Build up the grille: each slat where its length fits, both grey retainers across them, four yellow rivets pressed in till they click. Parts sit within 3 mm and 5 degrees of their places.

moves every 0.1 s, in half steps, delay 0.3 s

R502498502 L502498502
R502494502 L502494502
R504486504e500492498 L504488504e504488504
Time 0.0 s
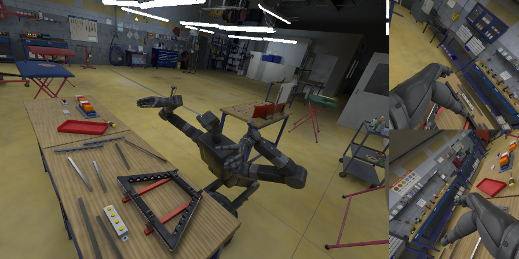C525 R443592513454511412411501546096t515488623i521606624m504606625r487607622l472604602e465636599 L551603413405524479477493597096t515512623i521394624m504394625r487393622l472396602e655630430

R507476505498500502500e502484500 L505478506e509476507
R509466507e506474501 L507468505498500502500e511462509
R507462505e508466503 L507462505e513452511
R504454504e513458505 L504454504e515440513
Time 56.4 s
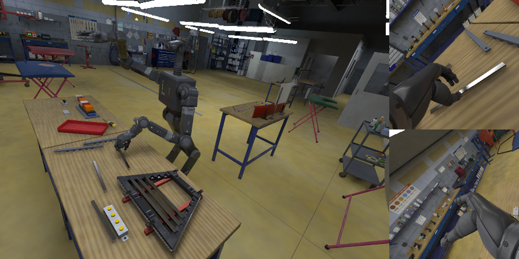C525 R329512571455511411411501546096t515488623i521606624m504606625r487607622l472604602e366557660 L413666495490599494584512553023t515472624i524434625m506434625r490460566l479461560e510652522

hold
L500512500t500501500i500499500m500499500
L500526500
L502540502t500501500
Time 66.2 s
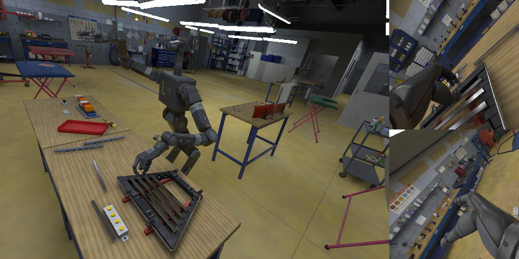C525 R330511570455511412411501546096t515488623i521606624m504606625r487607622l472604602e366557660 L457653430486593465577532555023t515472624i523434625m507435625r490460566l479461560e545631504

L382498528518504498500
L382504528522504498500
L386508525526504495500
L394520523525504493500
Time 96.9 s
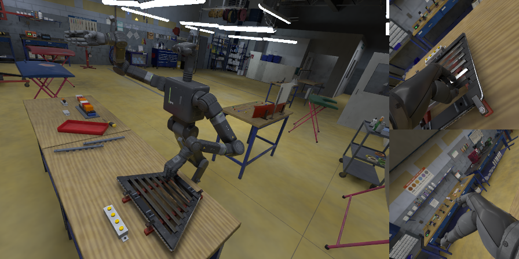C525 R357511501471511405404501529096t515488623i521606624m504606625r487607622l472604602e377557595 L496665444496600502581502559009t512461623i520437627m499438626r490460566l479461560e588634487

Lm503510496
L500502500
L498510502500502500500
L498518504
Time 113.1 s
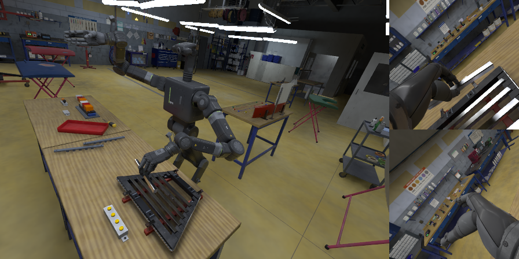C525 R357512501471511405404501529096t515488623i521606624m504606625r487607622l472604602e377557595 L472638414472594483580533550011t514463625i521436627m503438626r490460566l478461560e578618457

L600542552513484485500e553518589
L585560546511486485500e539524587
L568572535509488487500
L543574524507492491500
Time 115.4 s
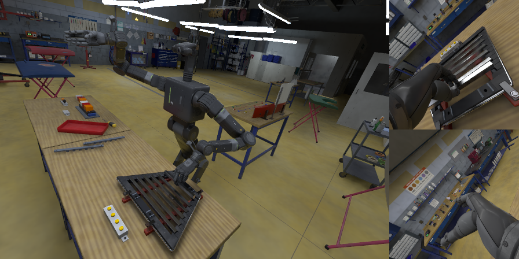C525 R357511501471511405404501529096t515488623i521606624m504606625r487607622l472604602e377557595 L509662431490599493575512565011t514463625i521436627m503438626r490460566l478461560e601619488

L498516500
L498514502
L500512500
L500508500
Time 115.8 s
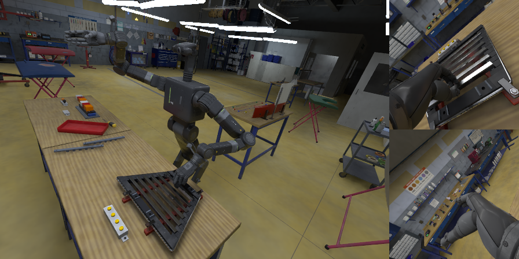C525 R357511501471511405404501529096t515488623i521606624m504606625r487607622l472604602e377557595 L509667431488599495575512565011t514463625i521436627m503438626r490460566l478461560e600620489

hold
hold
hold
Lt499497499i500502500m500502499
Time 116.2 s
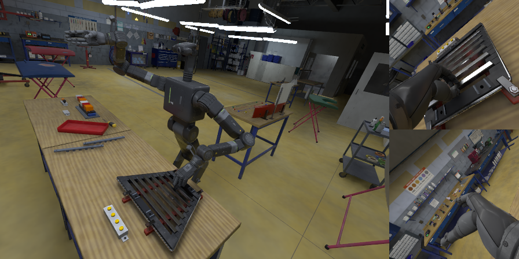C525 R357511501471511405404501529096t515488623i521606624m504606625r487607622l472604602e377557595 L509669431488599495575512565011t514463625i521436627m503438626r490460566l478461560e600621489

Lt500499500i500500501m500501500
Lt500501500i500499500m500499500
Lt500501500i500498499m500498500
Lt500502500i500497499m500497500
Lt500503500i499497500m500497500
Lt500511499i500496499m501495499
Lt500512499i502500499m502496499
Lt501513499i502502499m502496499
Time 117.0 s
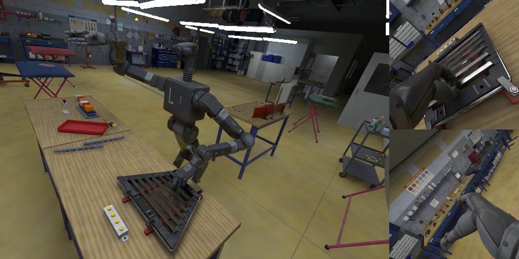C525 R357511501471511405404501529096t515488623i521606624m504606625r487607622l472604602e377557595 L509669431488599495575512565014t514464625i521434627m503435626r490460566l478461560e600621489

Lt501512501m502496501
L502492504t501512502i501502500m502496501
L502478504t500513502m502496501
L502450502t500513502
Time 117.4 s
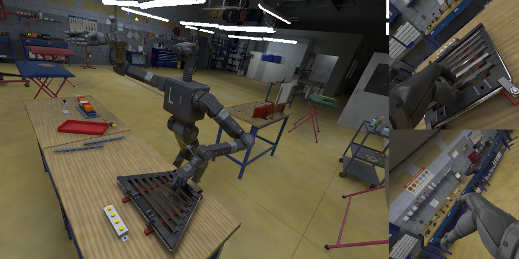C525 R357511501471511405404501529096t515488623i521606624m504606625r487607622l472604602e377557595 L509669431488599494575513565019t515467622i523433626m505433624r490460566l478461560e600621489

L504420500t500511502m500501500
L507396493496498504500t500501501m499504500
L517388484495494507500t500494500m499506500
L529392467489490511500t500492500
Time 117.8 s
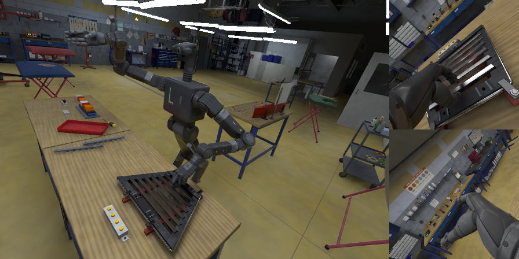C525 R357511501471511405404501529096t515488623i521606624m504606625r487607622l472604602e377557595 L509662431488599495575512565032t515479624i524435626m507429625r490460566l478461560e602617487

L545406449483484514500m500502500
L562430434479480516500
L574458420479476516500
L578480414481476512500
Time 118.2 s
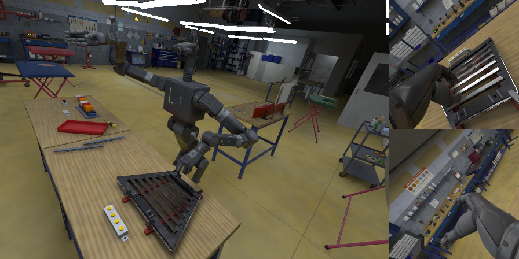C525 R357511501471511405404501529096t515488623i521606624m504606625r487607622l472604602e377557595 L512644428484598490572518567026t515475625i524435626m506434625r490460566l478461560e604614488

L574494414487476507500
L565498423490478503500e498502496
L554500434496482500500
L539498452498486498500
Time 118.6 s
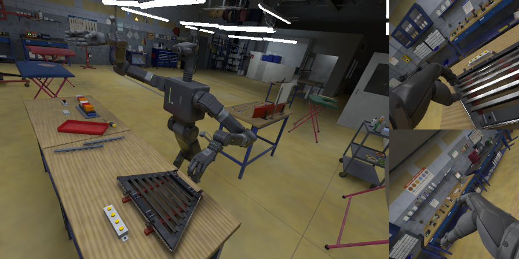C525 R358511501471511405404501529096t515488623i521606624m504606625r487607622l472604602e377557595 L527633410477594473557535574023t516472625i524435626m506435625r490460566l478461560e604618495

L525498467500490498500
L514498482500494498500
L505498493
hold
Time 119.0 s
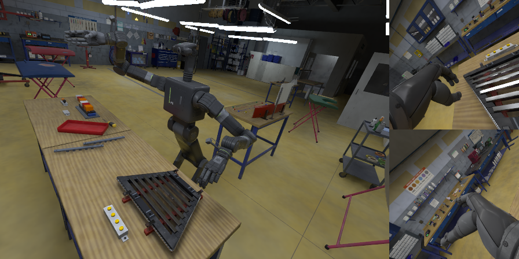C525 R358511501471511405404501529096t515488623i521606624m504606625r487607622l472604602e377557595 L537634399479593468549538579023t516472625i524435626m506435625r490460566l478461560e604618493

hold
hold
hold
hold
hold
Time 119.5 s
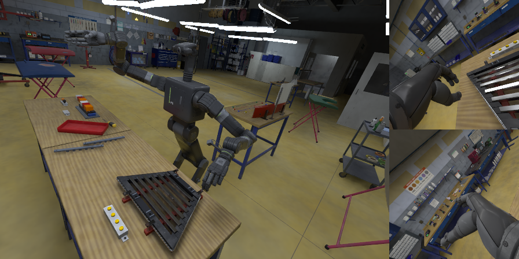C525 R358511501471511405404501529096t515488623i521606624m504606625r487607622l472604602e377557595 L539633396481593468547537580023t516472625i524435626m506435625r490460566l478461560e603617492

L496498502
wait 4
Rr500499500
Ri501500500m501500500r500480501l501492504
Ri502500500m502500500r501448487l503463506
Ri502500500r502437457l507439486
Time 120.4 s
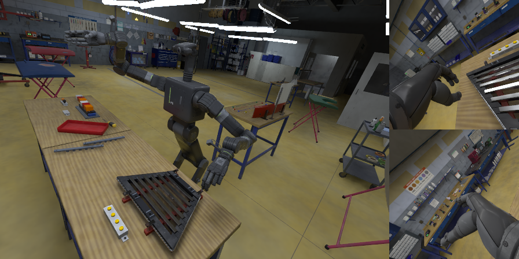C525 R358511501471511405404501529096t515488623i521606624m504606625r487607622l472604602e377557595 L539633396481593468547537580023t516472625i524435626m506435625r490460566l478461560e603617492

Rr502458447l506447460
Rr502486461l505473456
Rr501499487l501496474
Rr500500498l500500491
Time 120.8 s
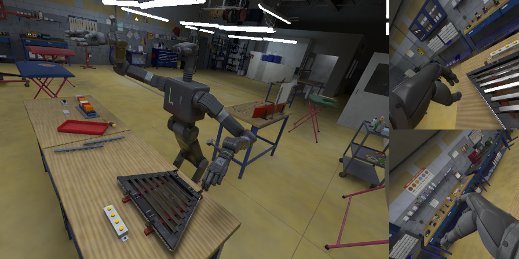C525 R358511501471511405404501529096t515488623i523605624m506606625r489544594l476552600e377557595 L539633396481593468547537580023t516472625i524435626m506435625r490460566l478461560e603617492

Rr500500498
R498500500r500501497l500500498
R502504496500496498500r500500498l500500498
R505508489499492494500r500500498
R509512485499488492500r500500499l500500498
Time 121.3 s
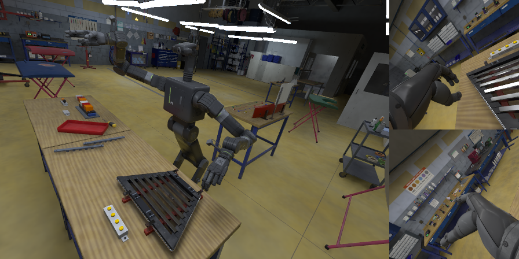C525 R358511501471511405404501529096t515488623i523606624m506606625r490540569l479538563e377557595 L539633396481593468547537580023t516472625i524435626m506435625r490460566l478461560e603617492

R512516479497484490500
R518522474497480486500e498508502
R523524472496476482500e498508502
R529526469496472478500e498508502
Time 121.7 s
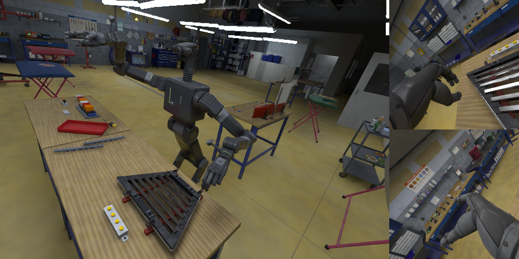C525 R359513499476512404403504525096t515488623i523606624m506606625r490540566l479538561e377558595 L539633396481593468547537580023t516472625i524435626m506435625r490460566l478461560e603617492

R537528466493468475500e496518500
R543528466491466471500e496520500
R549528467489464469500e496522502
R553522469488460463500e496522502
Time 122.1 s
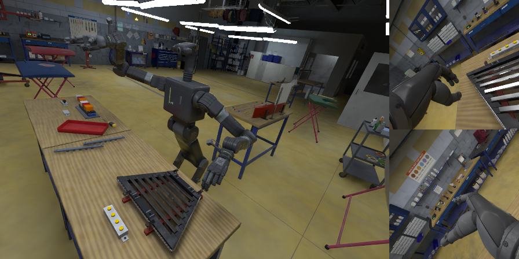C525 R364517493492511401402516509096t515488623i523606624m506606625r490540566l478539560e377560595 L539633396481593468547537580023t516472625i524435626m506435625r490460566l478461560e603617492

R558518474486458459500e496524502
R562510478483458453500e496526502
R563506484481458448500e496528504
R561496490480456442500e498526498
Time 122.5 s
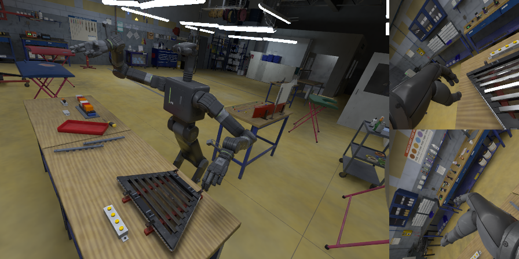C525 R375523486519503402408536484096t515488623i523606624m506606625r490540566l478539560e376564595 L539634396481593468547537580023t516472625i524435626m506435625r490460566l478461560e603617492

R556486498478458438500e498528500
R547476505475460432500e498532502
R536466515475460428500e498534504
R518460520474462422500e499534506
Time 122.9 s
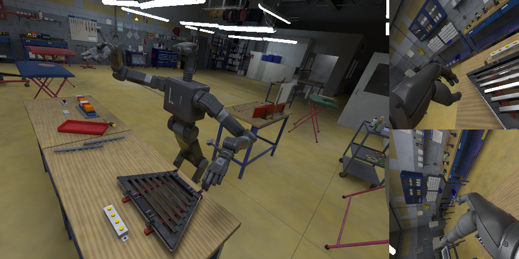C525 R389523482543479412434560454096t515488623i523606624m506606625r490540566l478539560e376569595 L539633396481593468547537580023t516472625i524435626m506435625r490460566l478461560e603617492

R498454524474466416500e500532502
R479452528473470410500e501534506
R459454530475472406500e501536508
R437464530476474402500e502540504
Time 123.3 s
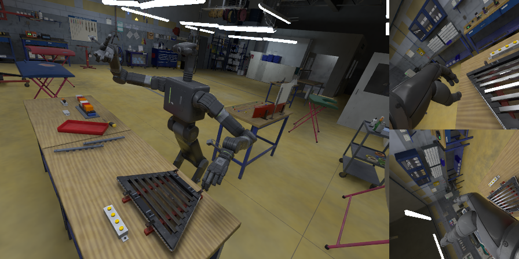C525 R397515485545443431483570431096t515488623i523606624m506606625r490540566l478539560e375575595 L539633396481593468547537580023t516472625i524435626m506435625r490460566l478461560e603617492

R417474530478478400500e503538506
R398490526480482398500e505540506
R382516522483486393500e505540508
R373536519487488391500e505536512
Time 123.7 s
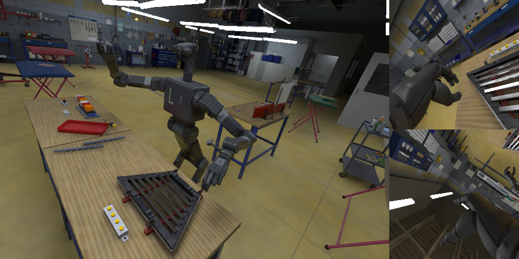C525 R389506491509414450538550422096t515488623i523606624m506606625r490540566l478539560e375581597 L539634396481593468547537580023t516472625i524435626m506435625r490460566l478461560e603618492

R371564513491490390500e507538509
R372586509495492390500e507534511
R384610504499494392500e509538509
R398632502503496391500e509536509 L500500500
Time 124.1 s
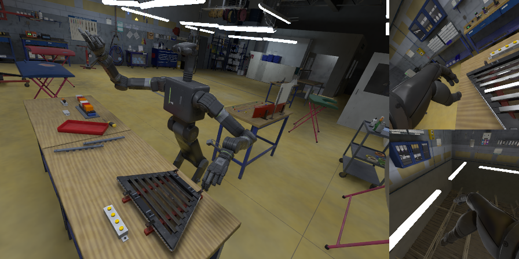C525 R365508496453423458565501424096t515488623i523606624m506606625r490540566l478539560e376588599 L539634396481593468547537580023t516472625i524435626m506435625r490460566l478461560e603617492

R418650502505496391500e509534513
R440662502510496395500e510530515
R464668504514496398500e510528515
R489668507518496400500e509526513
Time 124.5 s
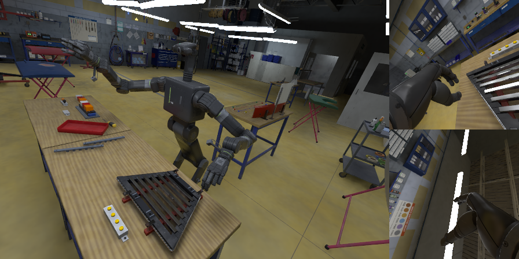C525 R340530497414475456551454427096t515488623i523606624m506606625r490540566l478539560e378595601 L539633396481593468547537580023t516472625i524435626m506435625r490460566l478461560e603617492

R509670511523494405500e511526513
R524660518528494415500e511524513
R533650525535490426500e509520511
R537638530540484438500e509520507
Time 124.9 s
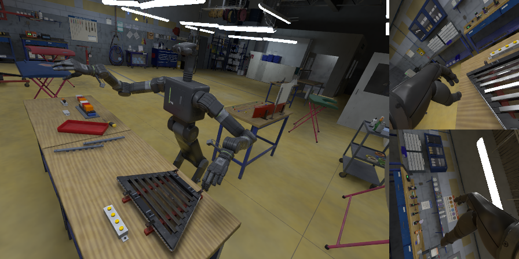C525 R332566498420540454512437424096t515488623i523606624m506606625r490540566l478539560e380601604 L539633396481593468547537580023t516472625i524435626m506435625r490460566l478461560e603617492

R540626536543476449500e509520505
R542608540540466462500e506516501
R542594542535458470500e506516501
R542574542528454475500e506514501
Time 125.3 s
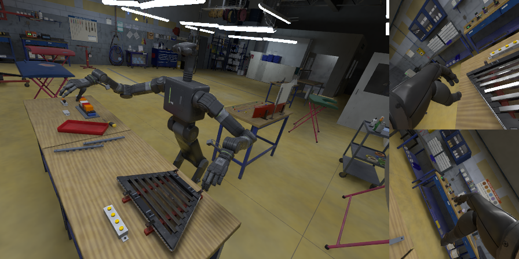C525 R339598503456582465488456411096t515488623i523606624m506606625r490540566l478539560e382606606 L539634396481593468547537580023t516472625i524435626m506435625r490460566l478461560e603617492

R542560540520452478500e506512499
R542546536512452481500e506512497
R540536534506454483500
R537526530502456484500
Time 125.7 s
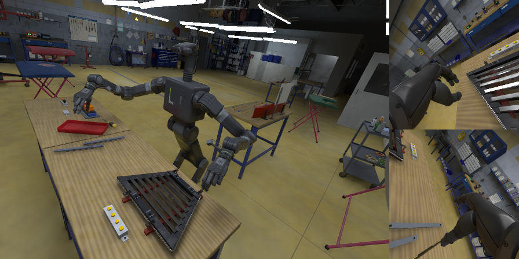C525 R350620512486597480509481402096t515488623i523606624m506606625r490540566l478539560e384610607 L539633396481593468547537580023t516472625i524435626m506435625r490460566l478461560e603617492

R533518529499460486500
R529512525495464486500
R524508524493468489500
R520506520491472491500
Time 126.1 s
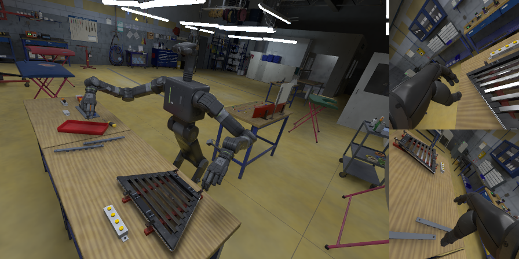C525 R358626518501598482534483408096t515488623i523606624m506606625r490540566l478539560e385612607 L539633396481593468547537580023t516472625i524435626m506435625r490460566l478461560e603617492

R516502517491478493500
R513502513493482493500
R509500509495486494500
R507500505496492496500
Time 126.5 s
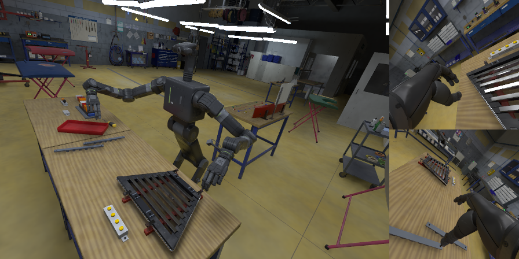C525 R364628523513597479553475419096t515488623i523606624m506606625r490540566l478539560e386613607 L539633396481593468547537580023t516472625i524435626m506435625r490460566l478461560e603617492

R502500502498496498500
hold
hold
R503510508502500502500t500502501i500495501m500498500
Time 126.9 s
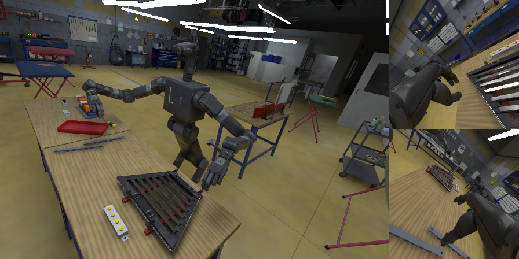C525 R366628525519595476560469426096t515488623i523606624m506606625r490540566l478539560e386614607 L539633396481593468547537580023t516472625i524435626m506435625r490460566l478461560e603617492

R506526516504500504500t500507501i500489501m500492500
R508548523509500507500t500511501i501486501m500488500
R509566527513500509500t500513501i501488500m500488500
R509586529515500511500t500512500i500489500m500488500
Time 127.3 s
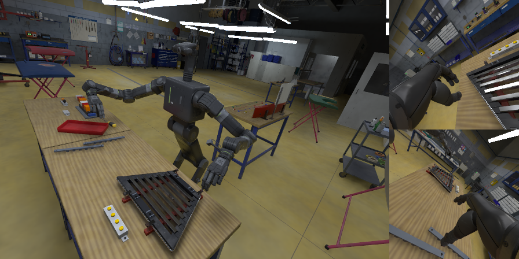C525 R366629525519595476560470426096t515488623i523604625m506606625r490540566l478539560e386615607 L539633396481593468547537580023t516472625i524435626m506435625r490460566l478461560e603617492

R509598525515500513500t500512500i500489500m500488500
R508598517513500511500t500512500i500488500m500488500e516516522
R505588510509500507500t500512500i500489500m500488500
R501572506t500511500i500495500m500489500
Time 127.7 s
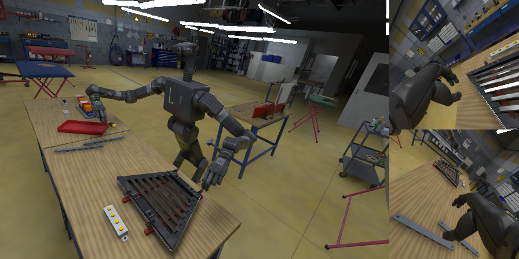C525 R368641530514598484562479424072t515503625i524588625m506592625r490540566l478539560e389617613 L539633396481593468547537580023t516472625i524435626m506435625r490460566l478461560e603617492

R500560502502500502500t500508500i500496500m501495500
R500542500t500502500m501496500
R500528500t500499500m500499500
R498512500t500506499i500495499m500495499r500500499l501501499
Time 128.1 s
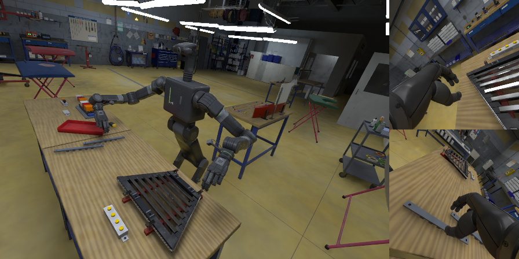C525 R369659533508599490563487423043t515517625i524575626m506576625r490540566l478539560e392621615 L539633396481593468547537580023t516472625i524435626m506435625r490460566l478461560e603617492

Rt500502500i500499500m500499500r499500500
Rt500505499i500498499m500497499r500500499l500500499
Rt500499500i500502500m500501500r500500501l500500501
hold
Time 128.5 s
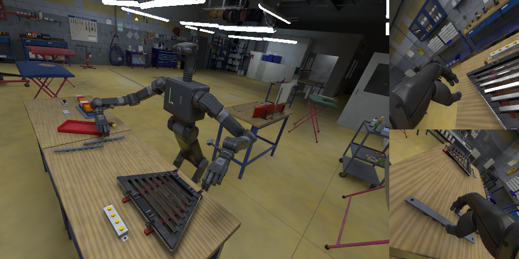C525 R369666534508599491563488423037t515520624i524572625m506572625r490540566l479539560e393623615 L539633396481593468547537580023t516472625i524435626m506435625r490460566l478461560e603617492

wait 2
R498498498
Rt500499500
hold
R498500500
hold
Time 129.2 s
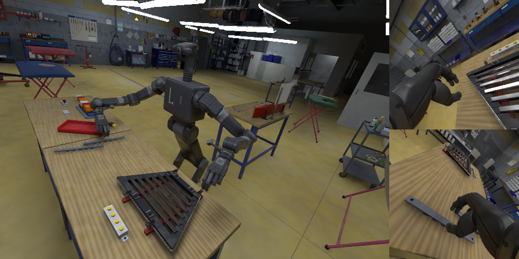C525 R369666533508599491563488423035t515522624i524572625m506572625r490540566l479539560e393623615 L539633396481593468547537580023t516472625i524435626m506435625r490460566l478461560e603617492

hold
R498512500
R496528500
R496544500
R498548498498500500500
R498540500
R498528500
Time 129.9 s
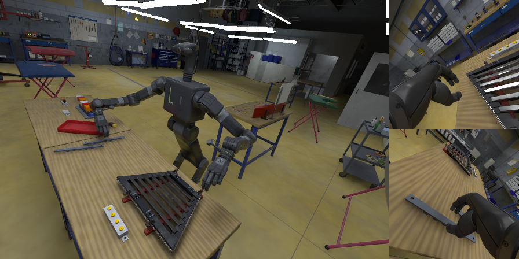C525 R369669533508599491563488423035t515522624i524572625m506572625r490540566l479539560e394624614 L539633396481593468547537580023t516472625i524435626m506435625r490460566l478461560e603617492

R500514500
hold
hold
hold
